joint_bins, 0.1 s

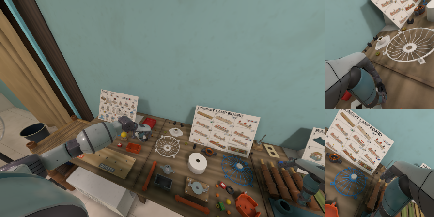R joints 76 93 -86 131 47 -49 55, 489 -429 1020, 0 -1 -100, 100 0 0, 119, tips 21 -14 152, 30 130 154, 6 130 154. L joints 25 56 -31 102 59 -49 -7, 613 346 830, 1 0 -100, -85 53 -1, 15, tips 21 -33 153, 23 -81 155, 9 -54 92. Torso joints 555. Base. Camera 128 29 1550, 76 27 -60, 34 -94 0

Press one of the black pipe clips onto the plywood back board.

128 128 128 128 128 128 128 255 128 128 128 128 128 128 128 128 128 128 128 128 128 128 128 128 0 128 123 127 129 133 126 128 128 126 128 128 128 128
